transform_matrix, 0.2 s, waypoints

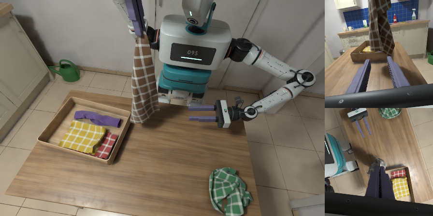R 373 -190 547, 10 22 -97, 89 -45 -1, 2. L 368 36 167, 8 -99 -14, -100 -8 0, 44. Base. Camera 829 -77 800, -59 -3 -80, -14 99 6
right matrix: 0.443 0.891 0.104 0.373 0.863 -0.455 0.220 -0.190 0.243 -0.008 -0.970 0.547; gripper: 0.002
left matrix: 0.010 -0.997 0.076 0.368 -0.140 -0.076 -0.987 0.036 0.990 0.000 -0.140 0.167; gripper: 0.044
base: 0.000 0.000 0.000

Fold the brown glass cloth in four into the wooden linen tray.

right matrix: 0.437 0.893 0.110 0.374 0.865 -0.450 0.222 -0.189 0.248 -0.002 -0.969 0.547; gripper: 0.000
left matrix: 0.021 -0.987 0.162 0.348 -0.139 -0.163 -0.977 -0.016 0.990 -0.002 -0.140 0.159; gripper: 0.041
